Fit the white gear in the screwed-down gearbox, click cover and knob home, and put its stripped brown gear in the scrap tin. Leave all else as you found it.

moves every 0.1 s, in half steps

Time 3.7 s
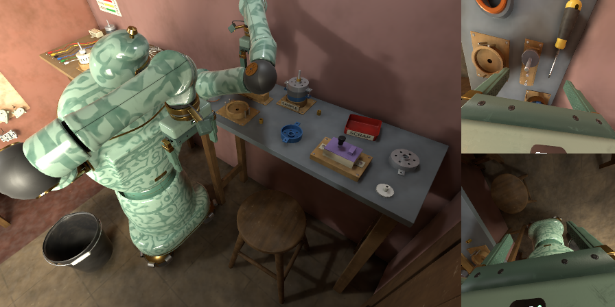C546 R466609355500600500435500424110e409567313 L509621476500600501566500575110e509590408

R498498500 L498498500
R487494511505500506500
R470490525513500515500
R457484538520500524500
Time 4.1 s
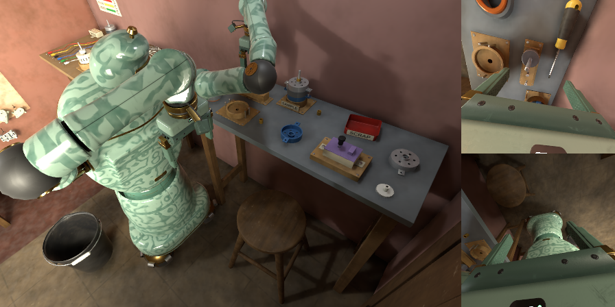C546 R462608358492599507435500424110e409567313 L509621476500600501566500575110e509590408

R448480547525500528500
R442480551527502532500 L500500502
R440478551529502534500
R446478547527500530500
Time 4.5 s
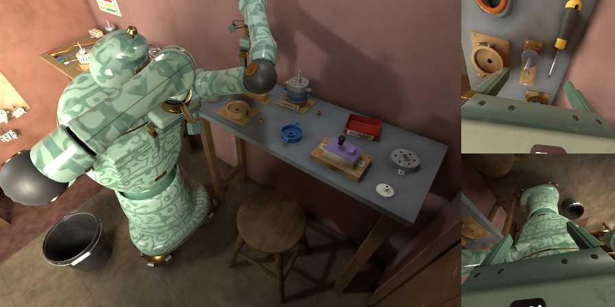C546 R450603369470592526434500425110e411570312 L509621476500600501566500575110e509590408

R452480542522500526500
R466486529516500519500
R485494513
hold
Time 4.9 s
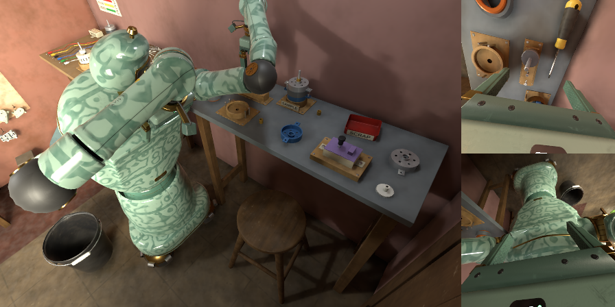C546 R445601374461586534434500425110e413574311 L509621476500600501566500575110e509590408

hold
hold
B501500499
B502498497
B504497494
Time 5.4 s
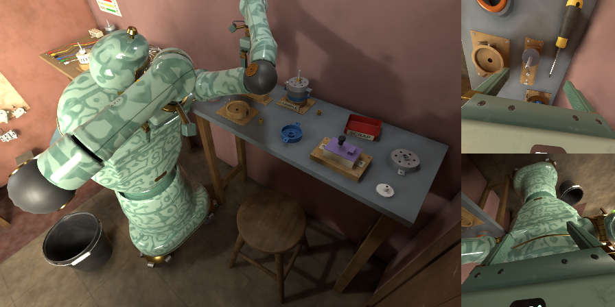C546 R445601373461586534434500425110e413574310 L510621475500600501566500575110e509590407

B507495490
B510494487
B512492484
B513491481
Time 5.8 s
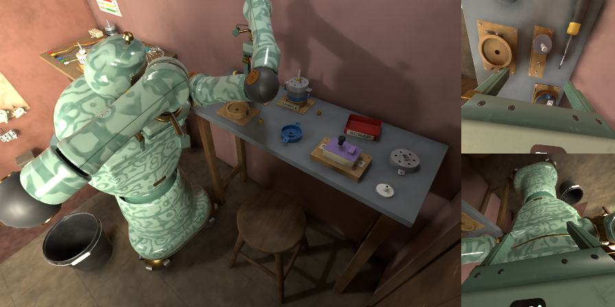C546 R444601366462586536431500428110e409574304 L512621465500600501569500572110e509590398

B514490479
B516489478
B517488476
B518488475
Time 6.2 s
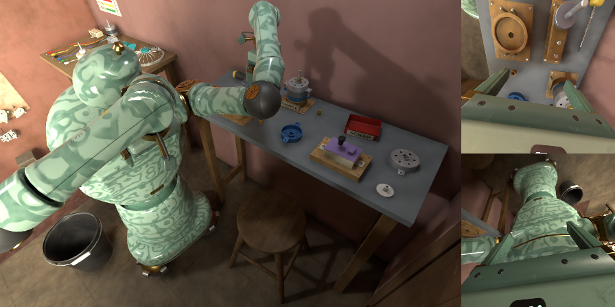C546 R440601352465586538426500433110e402574294 L517621445500600501575500567110e508590381

B519488474
B519487473
B518487473
B518487474
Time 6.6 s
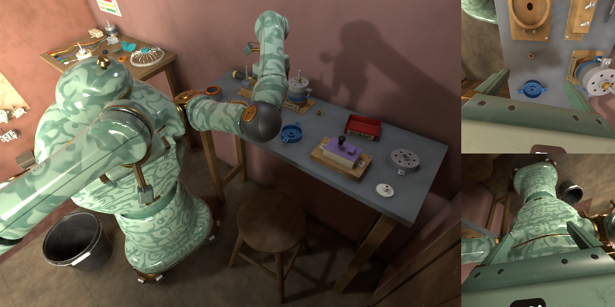C546 R436601337469586541420500439110e393574283 L519621424500600501580500560110e506590361

B518488475
B517489477
B515490478
B514490480
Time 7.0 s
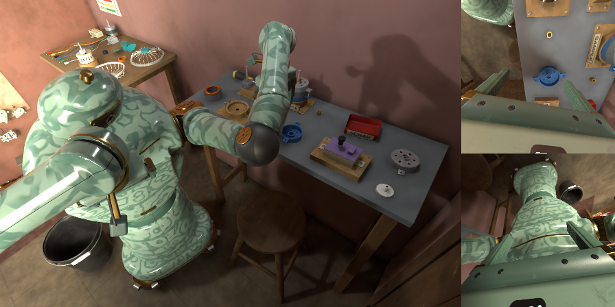C546 R432601326471586543417500444110e385574274 L521621408500600501583500555110e503590343

B512491482
B511493485
B509495488
B507496491
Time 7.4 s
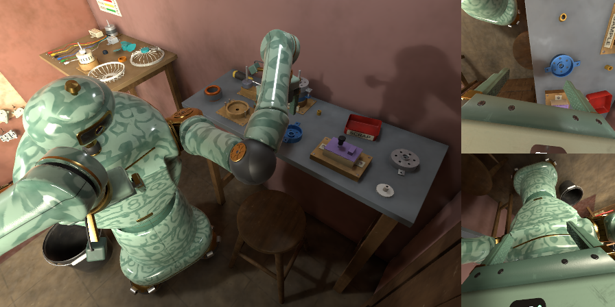C546 R428601317473586544414500449110e379574268 L521621395500600501586500551110e500590331

B504497494
hold
hold
hold
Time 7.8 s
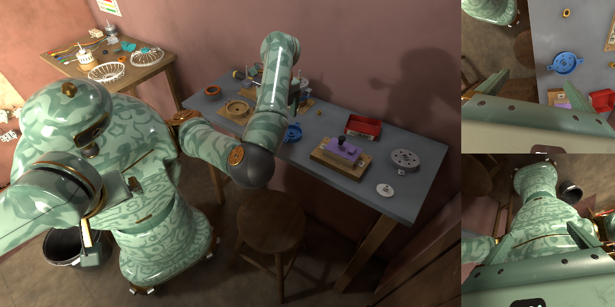C546 R427601316474586545414500449110e377574266 L521621393500600501586500550110e499590329

hold
hold
L524496496500514500500
L549492488500530500460
L571488482500546500460
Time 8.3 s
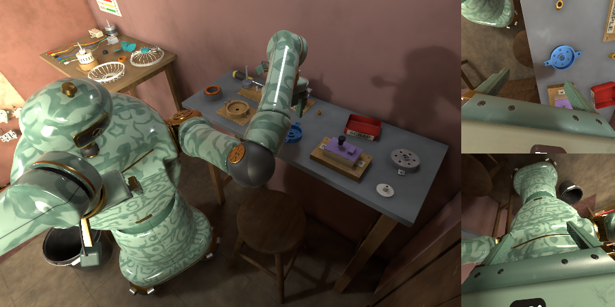C546 R427601316474586545414500449110e377574266 L526621392499600501591500541102e499589329

L584484478500560498460
L596484475500566498464
L602484475500566498500
L600486475498566498500
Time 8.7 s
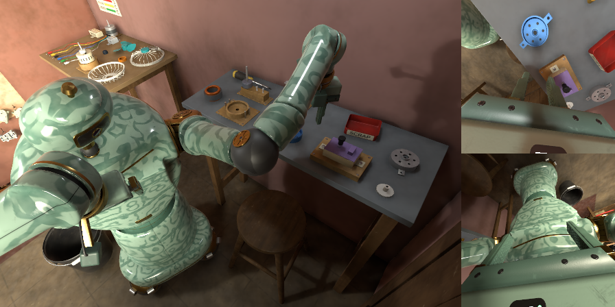C546 R427601316474586545414500449110e377574266 L546618386499600501600501496036e502585334

L592488476498566498500
L578490479500566496500
L565496484500564496500
L541504490498552498500
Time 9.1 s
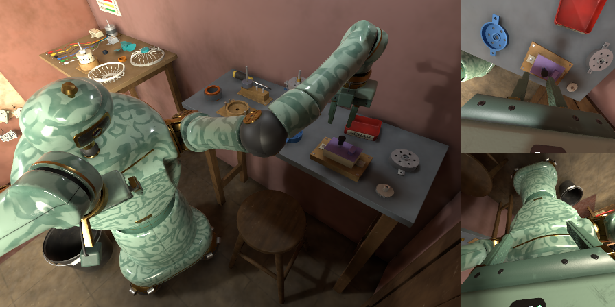C546 R427601316474586545414500449110e377574266 L563616381499600501586501449036e506580341

L522510496498538498500
L508512497500522498500
L502510500
L500506502
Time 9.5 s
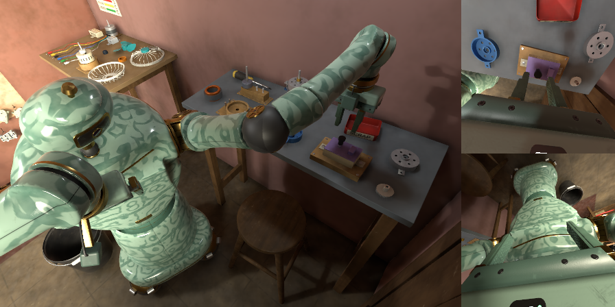C546 R427601316474586545414500449110e377574266 L566619380500600500575500434036e507580342

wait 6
L498498500
hold
hold
hold
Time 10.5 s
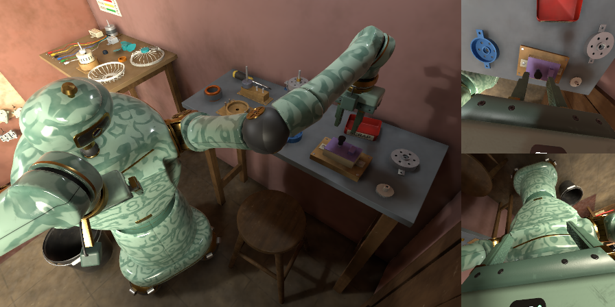C546 R427601316474586545414500449110e377574266 L566619380500600500575500434036e507580342

L493516495
L491536489
L493546489500502500500
L498544496
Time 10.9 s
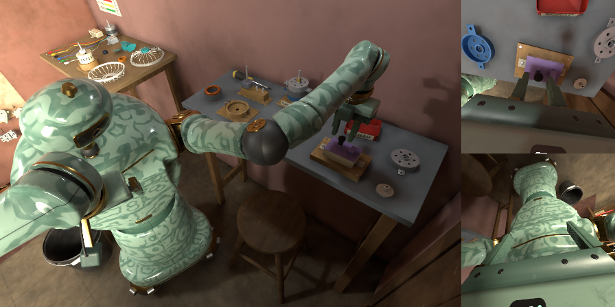C546 R427601316474586545414500449110e377574266 L564626378500600500575500434036e506585338

L498530500
L498514502
L498504500
hold
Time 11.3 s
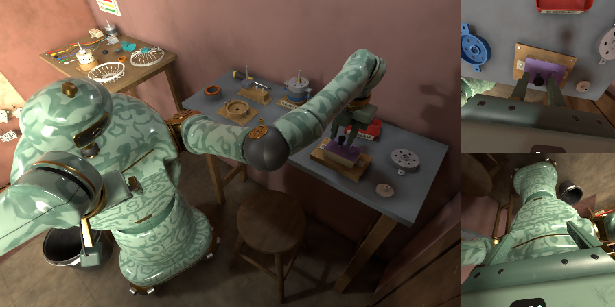C546 R427601316474586545414500449110e377574267 L564630378500600500575500434036e507588337

hold
L500500502500500498464
hold
hold
